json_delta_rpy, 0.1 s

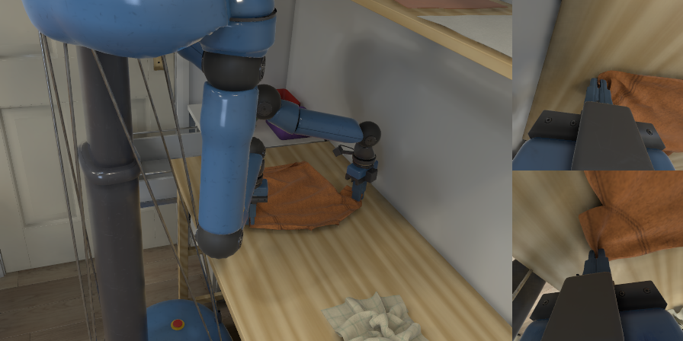R 251 -11 804, 5 -2 -100, 91 -41 5, 4. L 624 -21 803, 8 2 -100, -96 -28 -8, 4. Base. Camera -290 -1008 1665, 41 75 -52, 89 -44 7

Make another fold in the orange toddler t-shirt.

{"right": {"position": {"x": 0.4, "y": -0.1, "z": -0.5}, "grip": 0.00}, "left": {"position": {"x": 2.7, "y": 1.5, "z": -0.2}, "rotation": {"roll": 0.0, "pitch": -0.3, "yaw": -0.3}, "grip": 0.32}}
